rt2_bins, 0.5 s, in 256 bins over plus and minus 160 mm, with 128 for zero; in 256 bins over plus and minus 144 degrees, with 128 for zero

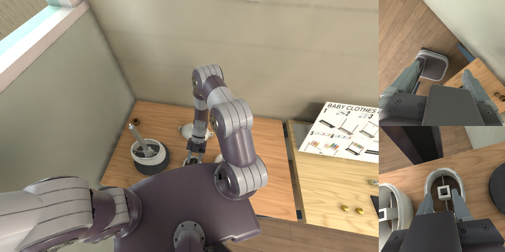R 225 -102 118, -58 31 -75, 48 88 -1, 43. L 22 447 309, -1 4 -100, 99 14 -1, 94. Base. Camera 5 -17 910, 48 -13 -87, -27 -96 0

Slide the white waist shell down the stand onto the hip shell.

0 111 140 94 128 128 128 139 128 128 128 128 128 128 0 128 128 128
